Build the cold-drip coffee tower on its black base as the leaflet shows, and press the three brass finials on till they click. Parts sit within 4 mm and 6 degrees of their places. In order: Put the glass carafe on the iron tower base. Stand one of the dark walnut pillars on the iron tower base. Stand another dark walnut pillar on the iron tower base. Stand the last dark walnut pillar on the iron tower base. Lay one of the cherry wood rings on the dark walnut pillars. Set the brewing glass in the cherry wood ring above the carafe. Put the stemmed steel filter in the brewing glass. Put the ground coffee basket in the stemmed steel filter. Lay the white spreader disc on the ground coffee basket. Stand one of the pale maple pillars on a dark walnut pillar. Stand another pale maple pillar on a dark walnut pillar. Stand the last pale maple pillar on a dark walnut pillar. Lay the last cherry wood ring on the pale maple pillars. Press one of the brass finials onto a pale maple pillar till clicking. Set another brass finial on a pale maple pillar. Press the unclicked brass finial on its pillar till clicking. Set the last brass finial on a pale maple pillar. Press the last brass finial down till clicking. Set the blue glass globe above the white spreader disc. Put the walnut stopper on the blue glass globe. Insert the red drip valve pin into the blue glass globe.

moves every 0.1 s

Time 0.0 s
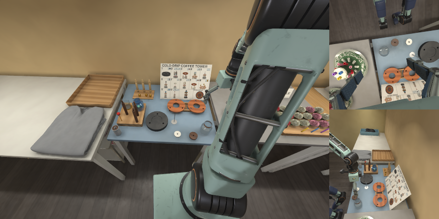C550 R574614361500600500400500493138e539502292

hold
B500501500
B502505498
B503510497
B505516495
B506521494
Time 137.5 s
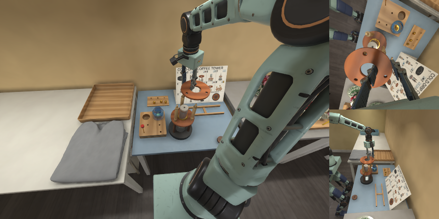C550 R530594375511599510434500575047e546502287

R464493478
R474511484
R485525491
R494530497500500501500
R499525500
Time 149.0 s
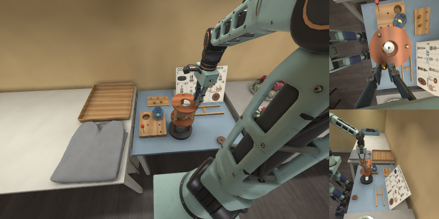C550 R542604354498600499480500598020e541498275

R499505500
R499505500
R500506500
R501506500
R500505500
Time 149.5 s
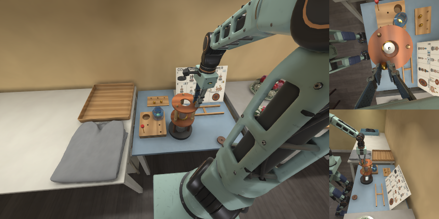C550 R542607354498600499480500598020e542498276

R500505500
R500505500
R500507500
R500509500
R500510500e509503505
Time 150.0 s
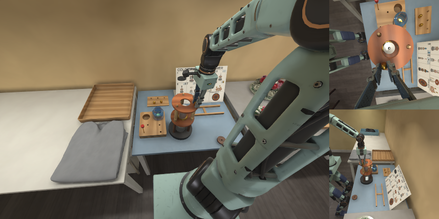C550 R542608355499600500480500598021e543498277

R500511500e509503505
Re505502504
R500500501500500500500
R500500500
R500501500
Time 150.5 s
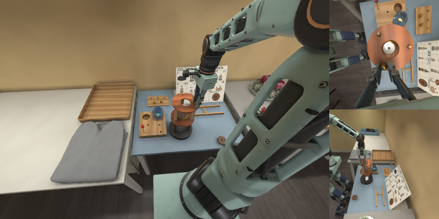C550 R542609355499600500480500598020e544498277

hold
hold
hold
R499501500499500500517
hold
hold
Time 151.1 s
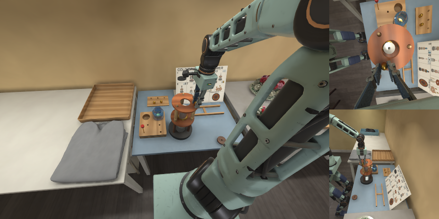C550 R542609355499600499480500598023e544498277

R500501500500500501500
hold
R500494500
R499486500
R499474501
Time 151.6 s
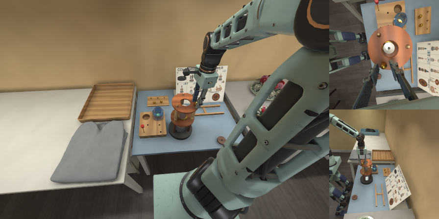C550 R542607354498600499480500598038e543498276

R498466502
R492468512500499499500
R484478523500498499500
R477492534500497499500
R473503540500495499500
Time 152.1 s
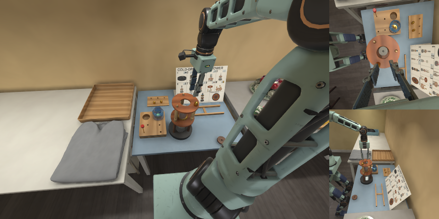C550 R537593361499600500478500598038e544499280

R471511543500494498500e520519549
R471515542501494498500e513522549
R470516542502493498500
R470516542502493498500
R472517541502494498500
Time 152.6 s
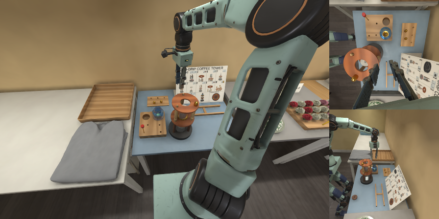C550 R520600386504600500466501594038e549511306

R471517542502493498500
R471517543502493498500
R472517541502493498500
R473519540502493498500e478536535
R473521540503494498500e475539533
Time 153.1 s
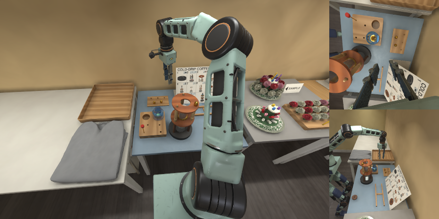C550 R505610408508600502455502589038e538530329

R474525539503494499500
R475530536502493498500
R481536529502493498500
R486544522503493498500
R493549513503493498500
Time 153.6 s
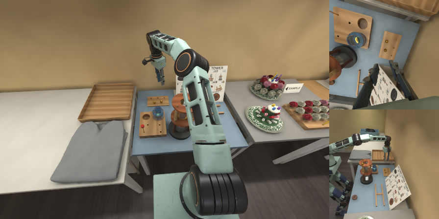C550 R493628425511599505445502583038e522552342

R498551505503493499500
R501553502503493499500
R502553501502494499500e505517507
R500551500501495499500e503520506
R500548500501496499500e501522506
